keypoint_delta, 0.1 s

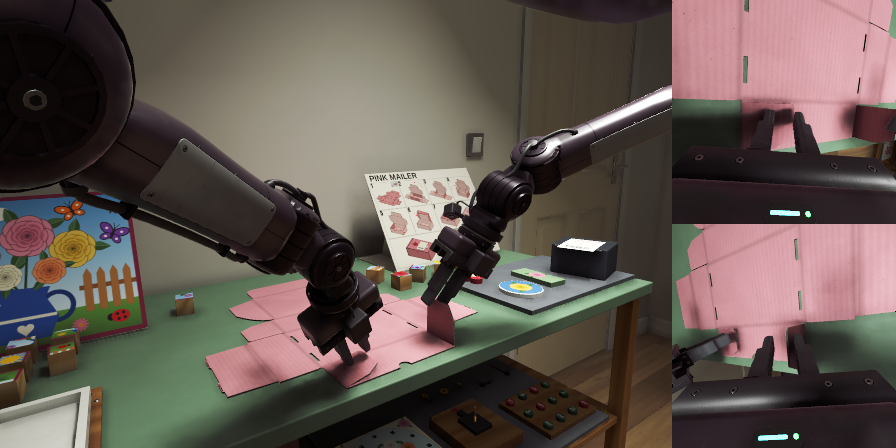R 164 252 651, -51 86 5, 77 44 46, 25. L 19 296 564, 20 86 48, 78 -43 45, 23. Base. Camera 323, -1 17 99, 100 3 0

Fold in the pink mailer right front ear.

R481508488503502502496498498 L500505500505498501498503497 B500500500
